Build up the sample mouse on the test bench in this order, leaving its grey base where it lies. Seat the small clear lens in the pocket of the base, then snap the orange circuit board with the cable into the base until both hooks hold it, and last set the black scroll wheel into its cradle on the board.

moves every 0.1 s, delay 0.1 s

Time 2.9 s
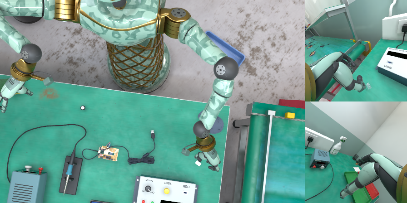C584 R388749279481593468426465443081t513490603i518589604m503590605e376721349 L546792225475590465418500557019t513483591i514439592m505463562e554728302

R478500503505500511500
R490501503502500505500
hold
hold
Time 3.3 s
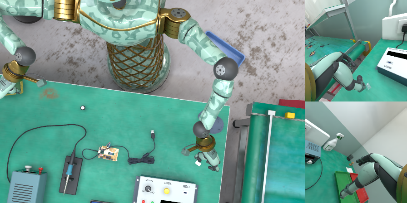C584 R380749280469592474430460441081t513490603i518589604m503590605e374724350 L546792225475591465418500557019t513483591i514439592m505463562e554728302

hold
hold
hold
R500500502 L500499503
hold
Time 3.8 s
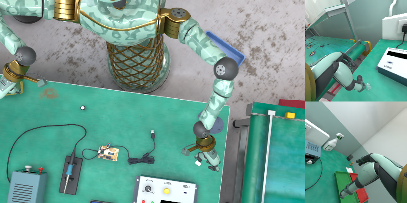C584 R380749280469591474430460441081t513490603i518589604m503590605e374724350 L546792225475590465418500557019t513483591i514439592m505463562e554728302

hold
hold
L500501501
R500505501e501504497 L500505501e498506497
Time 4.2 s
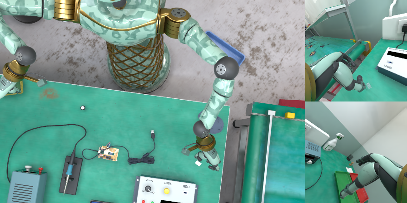C584 R380749280469591474430460441081t513490603i518589604m503590605e374724350 L546792225475590465418500557019t513483591i514439592m505463562e554728302

R500512501e501511497 L500512502e498514498
R500519502e501518498 L500519502e498520498
R500524502e500521498 L500524501e497524497
R500525501e500521497 L500525501e497524496
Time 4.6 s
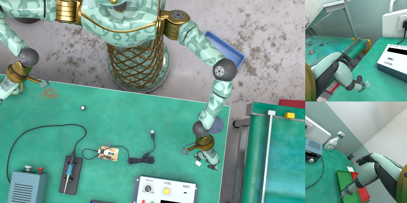C584 R380755281469591474430460441081t513490603i518589604m503590605e374729350 L546799225475590465418500557019t513483591i514439592m505463562e554733302

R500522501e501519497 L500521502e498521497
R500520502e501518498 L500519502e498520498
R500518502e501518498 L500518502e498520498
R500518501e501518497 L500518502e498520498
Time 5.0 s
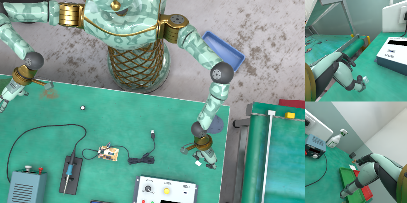C584 R380765281469591474430460441081t513490603i518589604m503590605e374738350 L546809225475591465418500557019t513483591i514439592m505463562e554743302

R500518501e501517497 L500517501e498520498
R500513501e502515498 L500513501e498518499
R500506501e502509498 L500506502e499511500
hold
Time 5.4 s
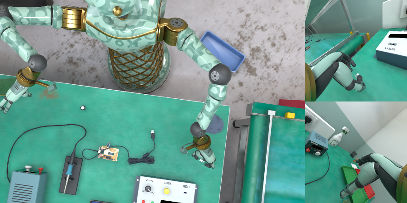C584 R380772280469592474430460441081t513490603i518589604m503590605e374746350 L546816225475591465418500557019t513483591i514439592m505463562e554751302

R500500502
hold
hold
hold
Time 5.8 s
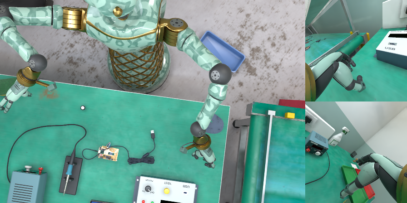C584 R380772281469591474430460441081t513490603i518589604m503590605e374747350 L546815226475590465418500557019t513483591i514439592m505463562e554751302

hold
L511497510
L523495520
L530494526
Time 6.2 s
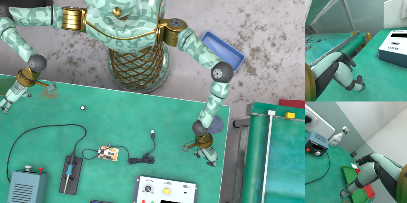C584 R380772280469592474430460441081t513490603i518589604m503590605e374747350 L550815228475590465418500557019t513483591i514439592m505463562e556751304

L531496526
L523503519
L513508511
L505506505
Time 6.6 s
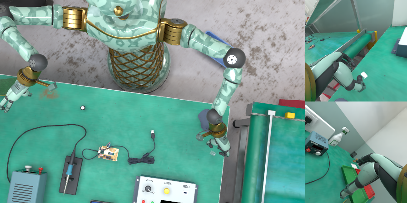C584 R380772281469591474430460441081t513490603i518589604m503590605e374747350 L561814237475590465418499557019t513483591i514439592m505463562e566753315

hold
hold
hold
hold
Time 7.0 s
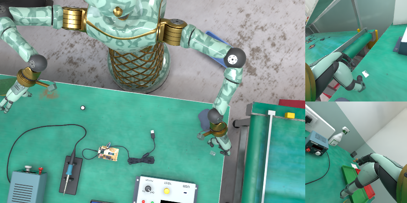C584 R380772280469591474430460441081t513490603i518589604m503590605e374747350 L562816237475590465418500557019t513483591i514439592m505463562e567754316

hold
L499507497500497499500
L498514494500494499500
L497517492500493500500
